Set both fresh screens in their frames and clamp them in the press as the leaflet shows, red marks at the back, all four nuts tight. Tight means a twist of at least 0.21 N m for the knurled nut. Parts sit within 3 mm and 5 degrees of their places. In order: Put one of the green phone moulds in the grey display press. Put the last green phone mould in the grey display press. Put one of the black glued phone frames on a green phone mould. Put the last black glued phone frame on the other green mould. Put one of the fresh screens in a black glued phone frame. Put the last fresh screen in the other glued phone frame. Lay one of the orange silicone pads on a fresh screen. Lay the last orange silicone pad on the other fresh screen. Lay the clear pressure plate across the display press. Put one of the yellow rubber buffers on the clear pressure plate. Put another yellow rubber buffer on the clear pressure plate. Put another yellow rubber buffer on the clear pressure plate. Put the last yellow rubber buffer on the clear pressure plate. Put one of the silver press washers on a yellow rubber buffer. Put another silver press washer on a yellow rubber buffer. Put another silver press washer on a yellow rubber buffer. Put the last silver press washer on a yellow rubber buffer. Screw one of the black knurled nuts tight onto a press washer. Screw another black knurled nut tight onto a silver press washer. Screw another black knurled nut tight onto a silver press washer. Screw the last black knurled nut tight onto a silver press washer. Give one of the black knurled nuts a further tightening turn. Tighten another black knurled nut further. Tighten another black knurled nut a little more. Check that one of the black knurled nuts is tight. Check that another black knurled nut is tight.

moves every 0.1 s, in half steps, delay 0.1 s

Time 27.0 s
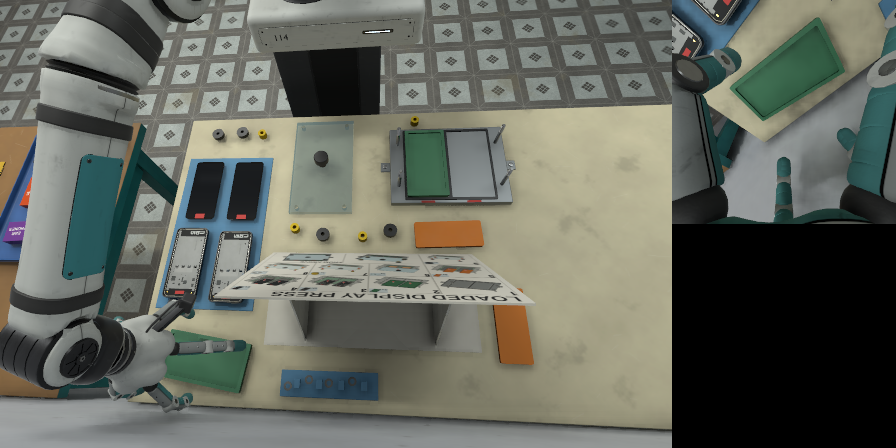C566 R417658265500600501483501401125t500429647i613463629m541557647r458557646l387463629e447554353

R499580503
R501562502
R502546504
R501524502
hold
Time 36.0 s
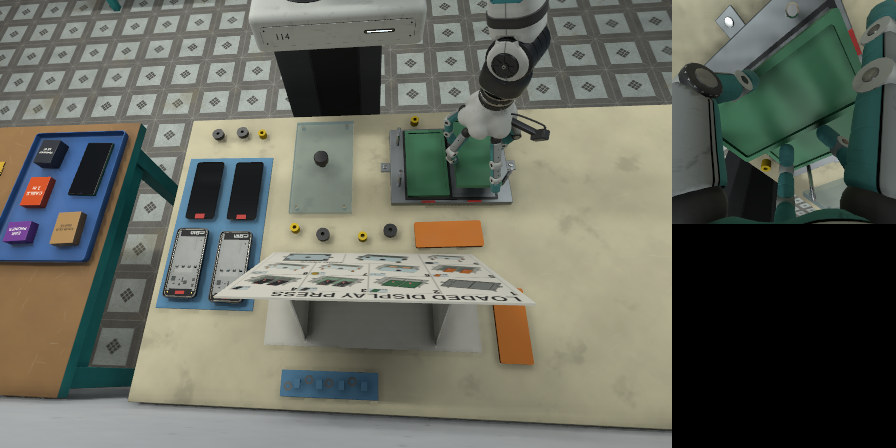C566 R556668371499600501400499503079t500450647i600467640m525539646r476539646l400468640e520514398

R498512501
hold
hold
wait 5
R495504498
R494510497
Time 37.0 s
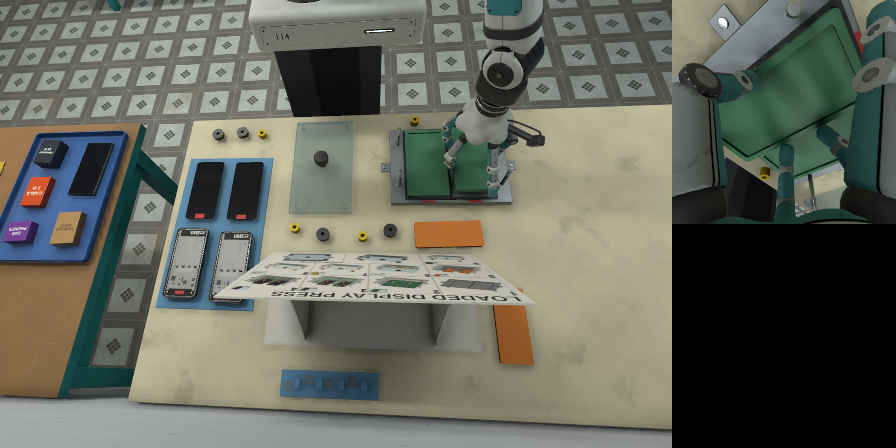C566 R556670371500600500400500503079t500450647i600467640m525539646r476539646l400468640e521516397

R495512496
R496510497
hold
hold
hold
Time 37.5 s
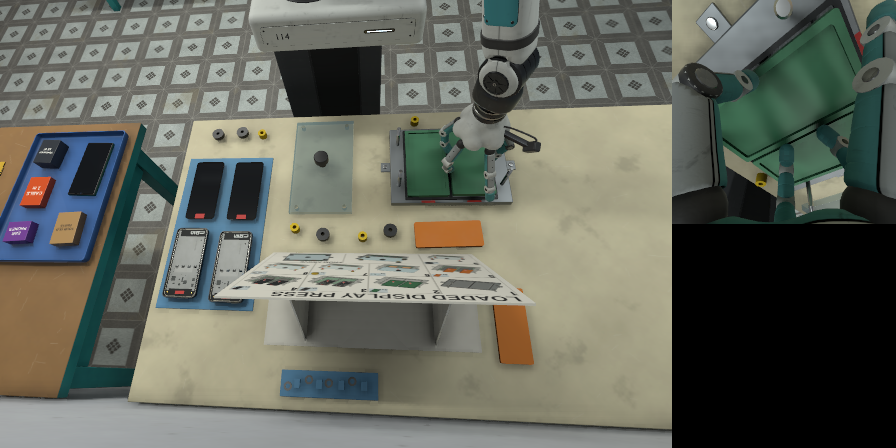C566 R556673370500600500400500503079t500450647i600467640m525539646r476539646l400468640e522518395

R501498502
hold
hold
hold
R498500501
R498502501500498500500
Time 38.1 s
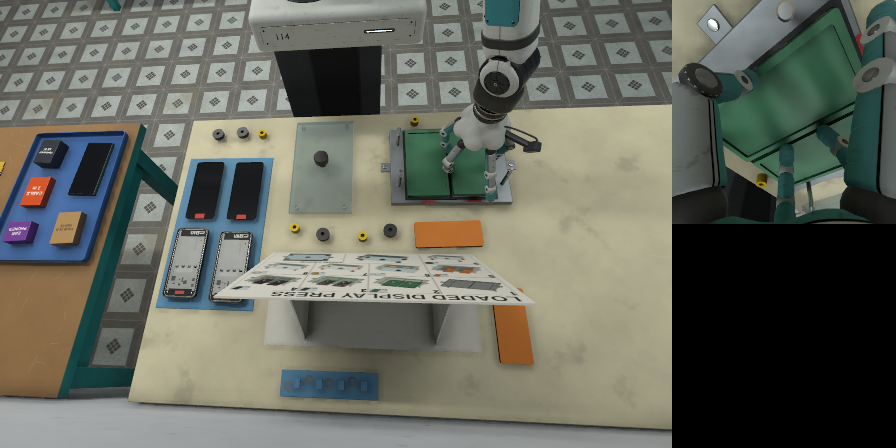C566 R556674370500600500400500503079t500450647i600467640m525539646r476539646l400468640e523518395

hold
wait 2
R498498501t500513497i501500499m498491498r503491498l499500499
Rt500505499i506498495m502497500r498497500l494498495
Rt500497500i507498494m507503500r493504500l493498494
Rt500494500i510497492m508506500r492506500l490497492
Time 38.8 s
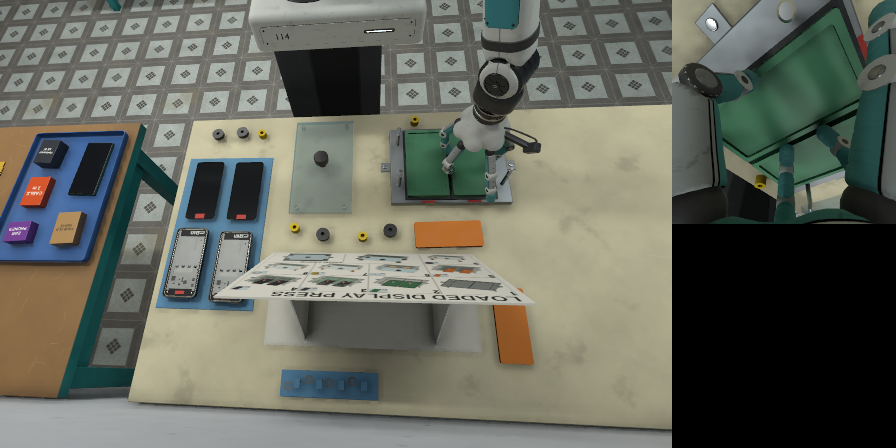C566 R556674370499600501400499502081t500450647i603466637m526540646r474539646l397466637e523518395

Rt500493500i509497492m508507500r492507500l490497492
Rt500496500i507498494m504504500r496504500
hold
hold
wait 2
R496480502t500502500m498499500r501498500
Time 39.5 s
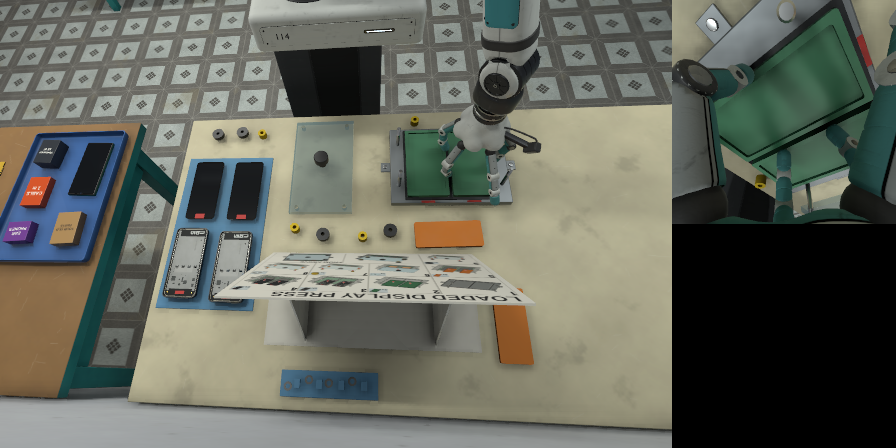C566 R556674370499600500400499502096t500444647i612464629m533545646r467545646l387463629e523518395

R493462499500498500500t500506500i497501503m496496500r503496500l502501502
R481450494500488500500t500502500i500499500m499499500r501499500l501500500
R467444488500478500500t500499500i501500499l500500499
R454448482500470500500l499499499
R446456479500464500500i501500499m501501500r499501500
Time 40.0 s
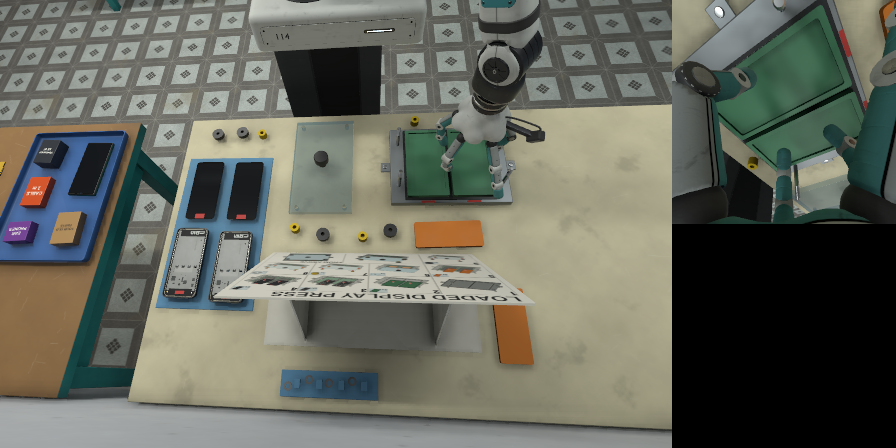C566 R551663368500600500400500490092t500446647i612463630m532543646r468544646l388464630e512509399

R443464478500462500500
R445468477500462500500
R445472477498462501500
R445476477499464503500
R443478478501464502500
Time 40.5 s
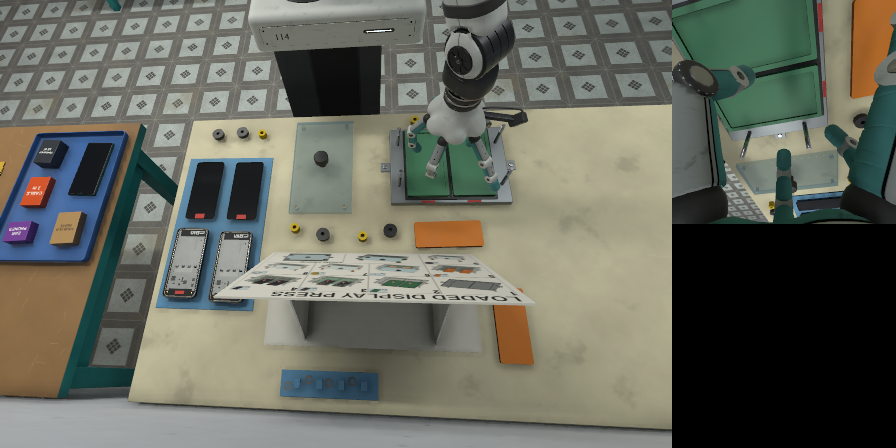C566 R536654361500600500410500456093t500445647i613463629m532544646r468544646l387463629e501504401

R444478475500462500500
R445480477500462500500
R445480477498462501500
R443482478498462501500
R443482478500464500500
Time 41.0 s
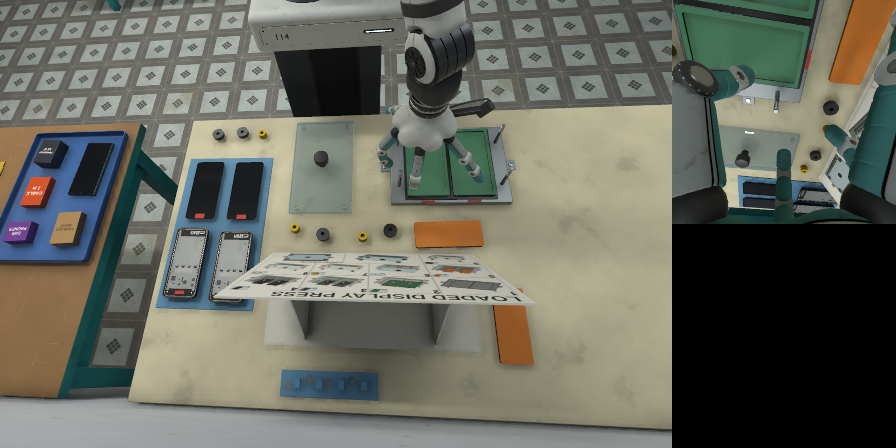C566 R521649354500600500432500427094t500445647i613463629m532544646r468544646l387463629e491500403

R445484477501464502500
R445484477499462503500
R445486477498462501500
R444488480500462500500
R443488478500462500500
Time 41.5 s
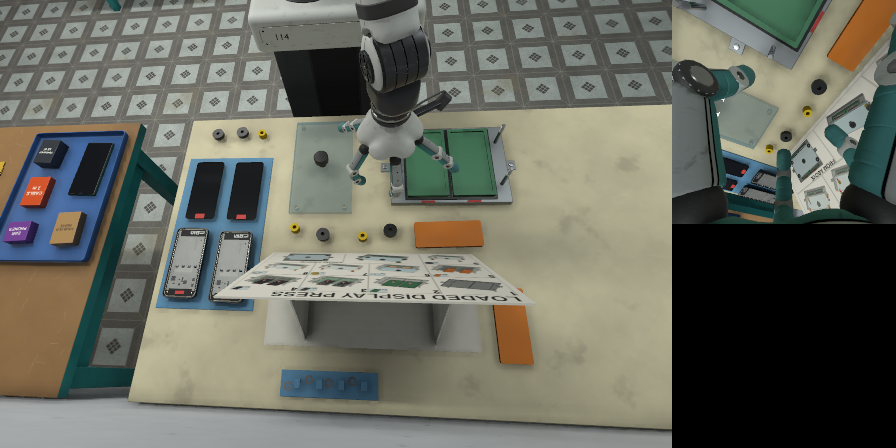C566 R506645347500600500461500408094t500445647i613463629m532544646r468544646l387463629e485499403

R445486477498464501500
R445486477499464503500
R443488478499462503500
R443490478500462500500
R445490477500462500500
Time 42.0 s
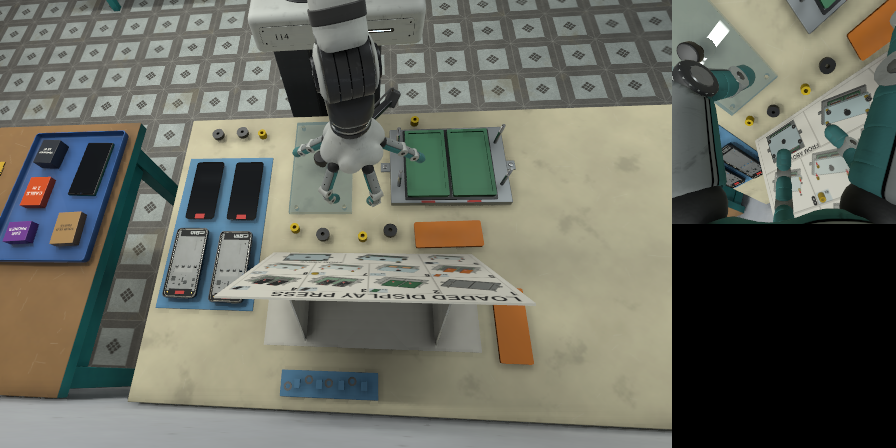C566 R490641340500600500500500400094t500445647i613463629m532544646r468544646l387463629e479499403

R445492477498462501500
R445492477498464501500
R443492478501464502500
R444492480501462502500
R445494477498462501500
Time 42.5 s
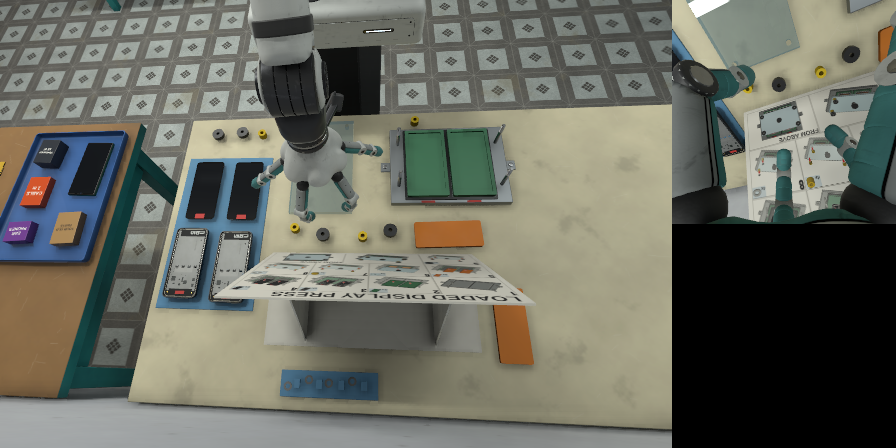C566 R476640334500600500532500405094t500445647i613463629m532544646r468544646l387463629e474500400

R443494478498464501500
R443494478500464500500
R446496479500462500500
R446498479499462503500
R443498478499462503500
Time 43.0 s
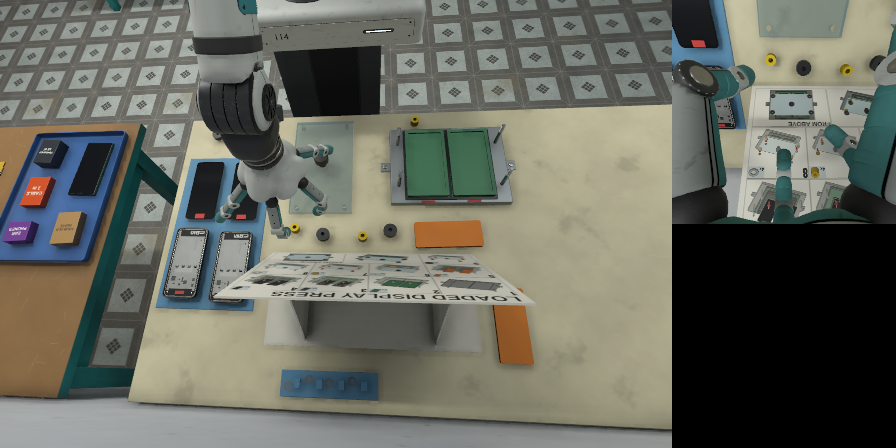C566 R462639327501600500563499422094t500445647i613463629m532544646r468544646l387463629e469502396

R444498480500462500500
R446500479500464500500
R445500477498464501500
R445502477498462501500
R446504479500462500500
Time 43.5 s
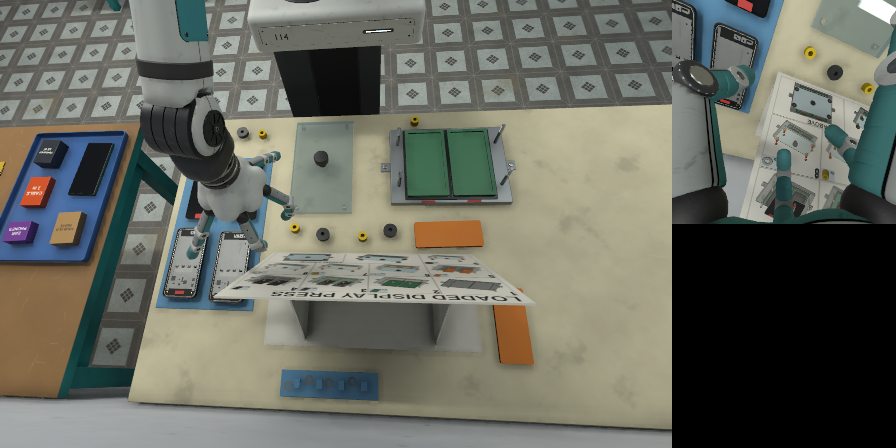C566 R447639321501600500586499450094t500445647i613463629m532544646r468544646l387463629e463505391

R446508479500464500500
R445512477498464501500
R444518480499462503500
R446532479499464503500
R451548481500468500500
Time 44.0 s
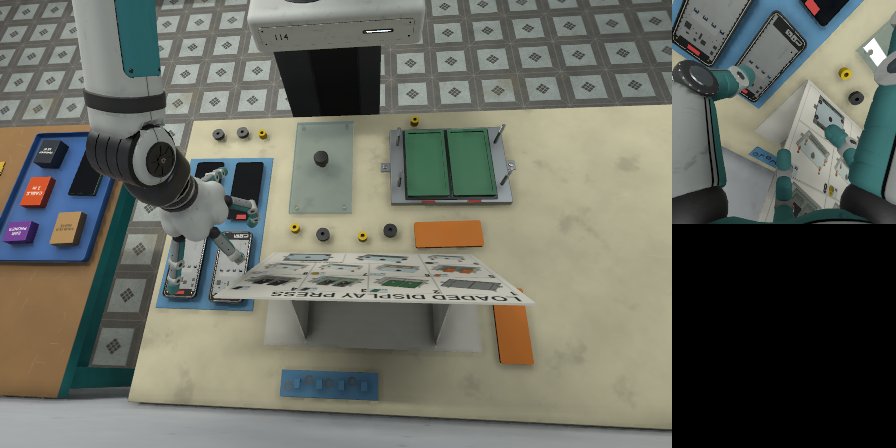C566 R430645314500600500599500486094t500445647i613463629m532544646r468544646l387463629e456511383

R469572489500480500500
R489590497498492501500
R501590502
R501576502
R499558503
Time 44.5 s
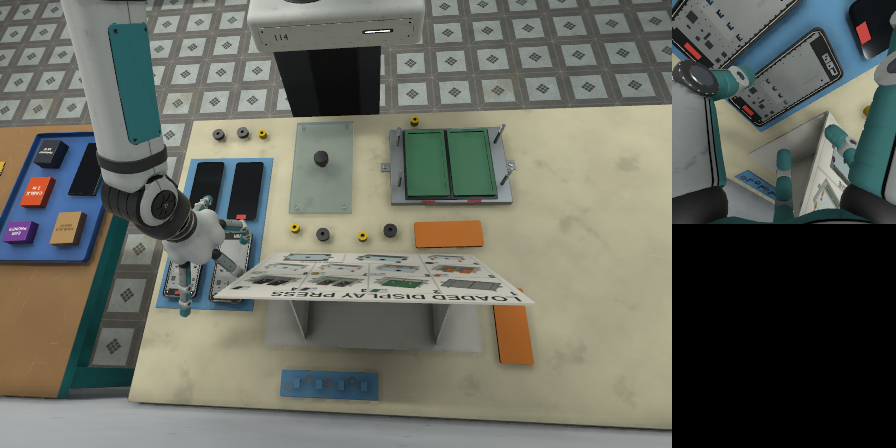C566 R426665312501600500600499496094t500445647i613463629m532544646r468544646l387463629e449524371

R499540503
R501520502
R501504502
hold
hold
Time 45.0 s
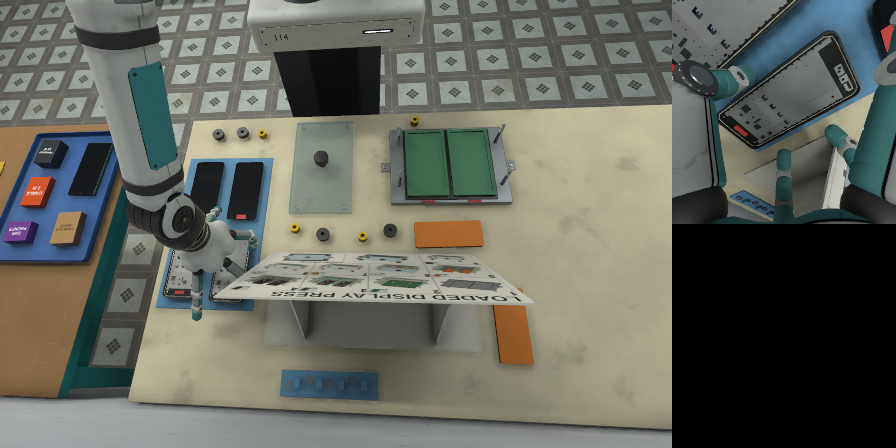C566 R426672312500600500600500496094t500445647i613463629m532544646r468544646l387463629e448527368

hold
hold
R502504504
R504510503
R504510503
R501508502
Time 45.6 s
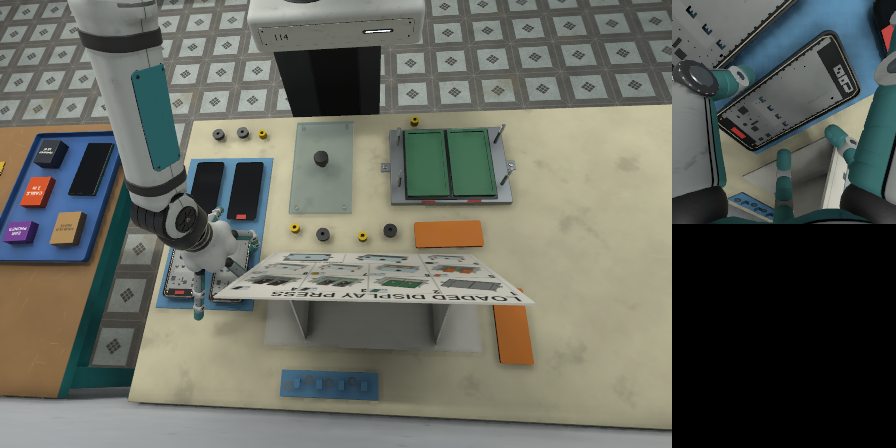C566 R427674312500600500600500496094t500445647i613463629m532544646r468544646l387463629e448528367

R499508503
R499508503
hold
R500500500
hold
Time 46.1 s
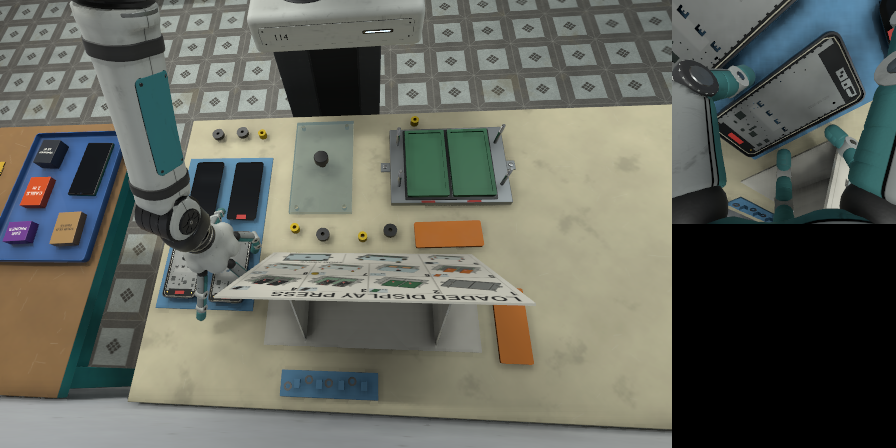C566 R427676312500600500600500496094t500445647i613463629m532544646r468544646l387463629e448529366

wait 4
R502498504
hold
hold
hold
Rt500503500m498497500r502497500
Rt500507500m496494500r504494500
Rt500510500m494492500r506492500
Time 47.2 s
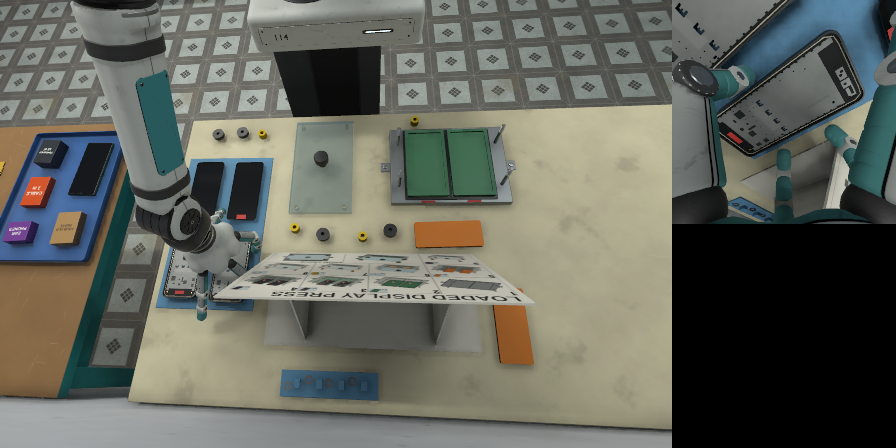C566 R427676312500600500600500496091t500446647i613463629m531543646r469543646l387463629e448529366

Rt500511500m493491500r507491500
Rt500502500m499499500r501499500
Rt500505499i497501503m497496499r503496499l501501501
Rt500508498i494502505m496495499r504495499l505502504
Rt500510498i494502505m495493499r505493499l507503506
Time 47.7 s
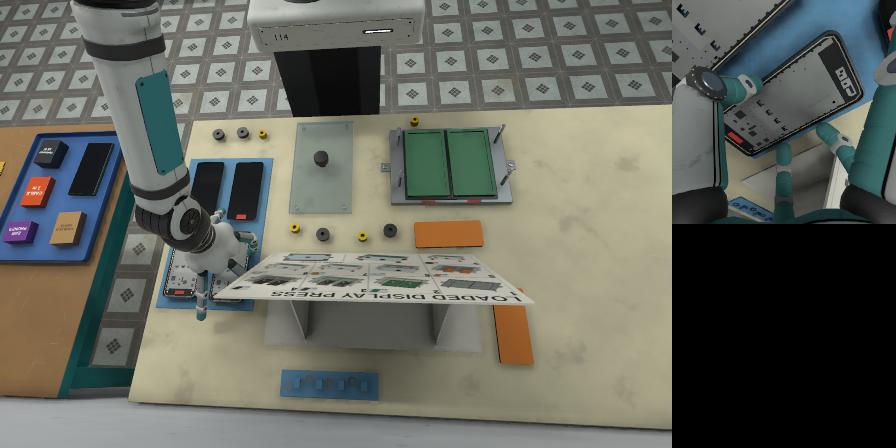C566 R427676312500600500600500496071t500456646i612464630m526535646r474535646l388464630e448529366

Rt500508498i494502505m496494499r504494499l506502505
Ri494502505l506502505
Ri494502505l506502505
Ri494502504l506502504
Ri494502504l506502504
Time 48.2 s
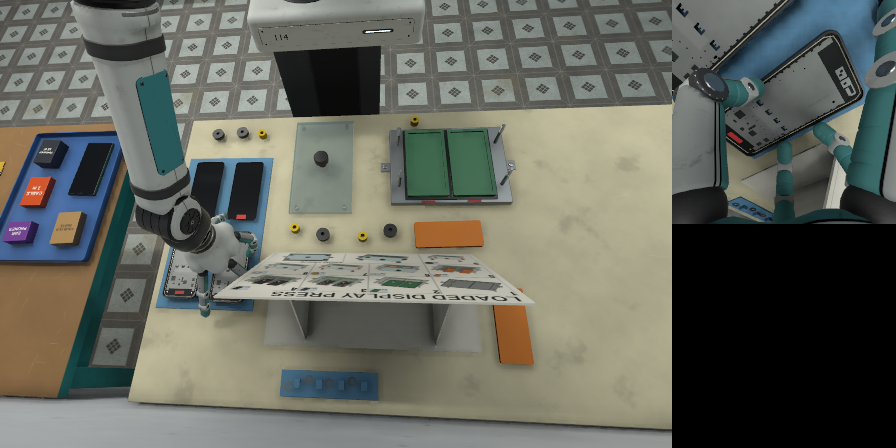C566 R427676312500600500600500496067t500458646i603467638m524534646r476534646l397467638e448529366

Ri493502504l505502503
Ri493502504l506502504
R499492503i493502504
R499478503i494502503l504501502
R500460500
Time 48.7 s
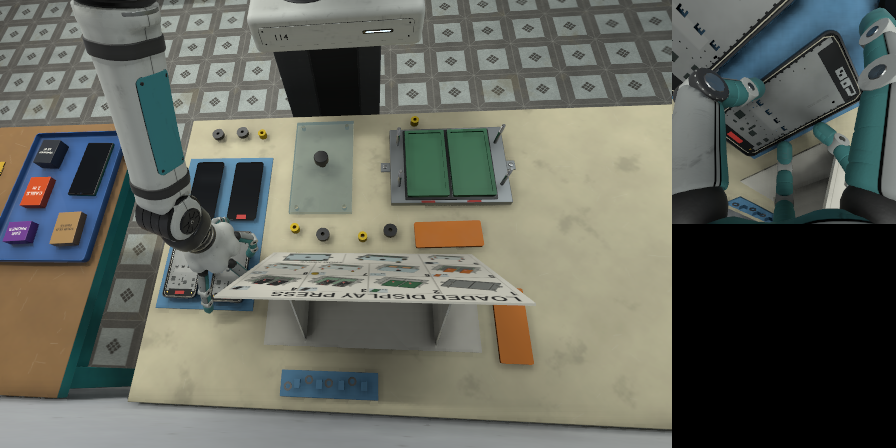C566 R427675312500600500600500496067t500458646i593470643m523534646r477534646l406470643e448528367

R501442502
R501426502i498501501l502501501
R499412503
R507408512
R521414532
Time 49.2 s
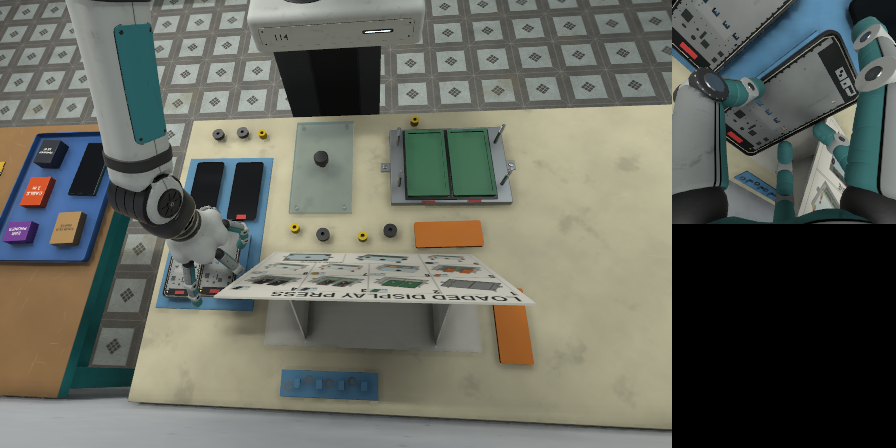C566 R427656312500600499600500496067t500458646i589471645m523534646r477534646l409471644e453516378

R541430551
R557452565
R569470570
R577480568
R581486563
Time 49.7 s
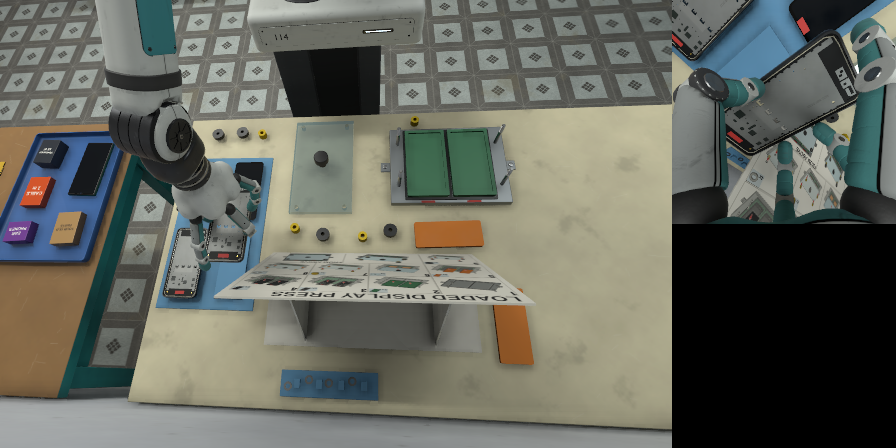C566 R441642328500600499600500496067t500458646i589471645m523534646r477534646l409471645e463503395

R586490559
R589492552
R593496548
R596498544501498497500
R594500541
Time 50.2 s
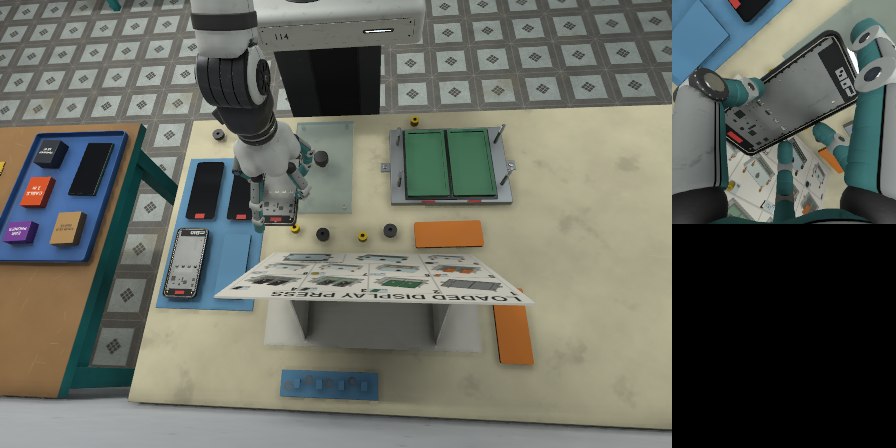C566 R466640342500600500600500496067t500458646i589471645m523534646r477534646l409471645e473497406

R594500541
R596502540
R596504540
R596504540
R594506541
